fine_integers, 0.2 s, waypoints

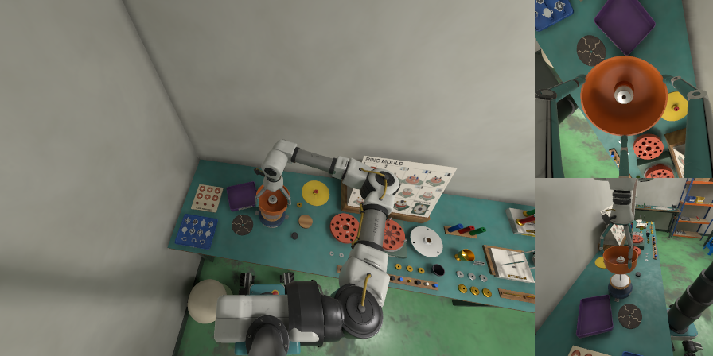R 480 -31 247, 0 0 -100, 47 -88 0, 152, tips 0 -83 200, 71 41 200, -71 42 200. Base. Camera 44 -7 1225, 48 0 -88, -1 -100 0
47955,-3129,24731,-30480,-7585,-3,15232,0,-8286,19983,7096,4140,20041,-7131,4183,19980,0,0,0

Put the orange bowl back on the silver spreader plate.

47926,-3139,22201,-30464,-7591,-34,13742,0,-6838,20242,5289,3068,20359,-5167,2849,20282,-7,-6,0
